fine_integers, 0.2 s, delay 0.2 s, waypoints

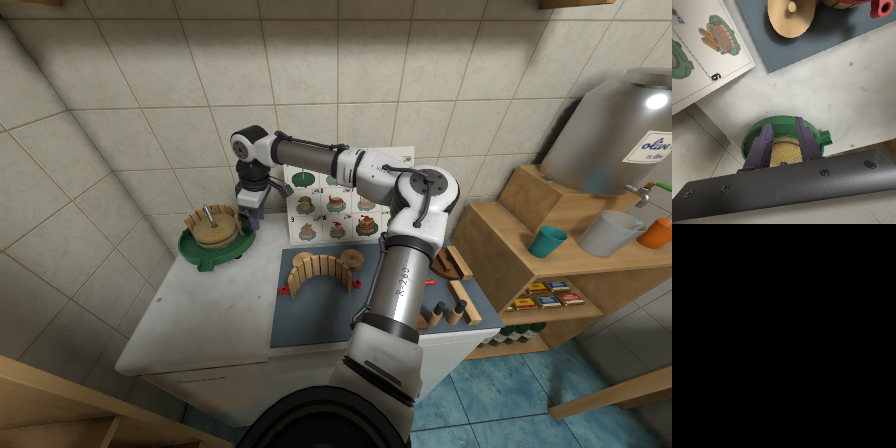R 760 138 145, 7 17 -98, -98 21 -3, 31. Base. Head -8 41. Camera 254 -12 548, 75 -11 -65, -14 -99 0
76022,13773,14479,-18736,23103,1333,3112,0,0,0,-1401,7136

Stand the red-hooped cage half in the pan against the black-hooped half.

67503,5936,13445,-20374,23016,665,3113,9,-7,0,-1404,7135
